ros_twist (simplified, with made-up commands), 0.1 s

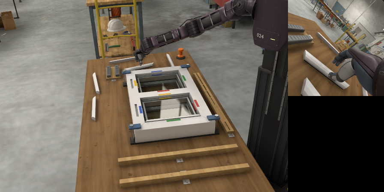R 322 -695 885, -5 -19 -98, -26 -95 19, 27, tips 13 19 104, 20 59 105, 5 60 106, -9 34 56, -18 33 50. Base. Camera 1281 711 1675, -49 -70 -52, -80 60 -5

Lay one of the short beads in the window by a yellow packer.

twist: {linear: {x: 0.004, y: -0.005, z: -0.079}, angular: {x: 0.00, y: 0.00, z: 0.00}}
gripper: {position: 0.028}
thumb: {thumb_x: 0.000, thumb_y: 0.000, thumb_z: 0.000}
index: {index_x: 0.000, index_y: 0.000, index_z: 0.000}
middle: {middle_x: 0.000, middle_y: 0.000, middle_z: 0.000}
ring: {ring_x: 0.000, ring_y: 0.000, ring_z: 0.000}
little: {little_x: 0.000, little_y: 0.000, little_z: 0.000}
cmd_vel: {linear: {x: 0.000, y: 0.000}, angular: {z: 0.00}}
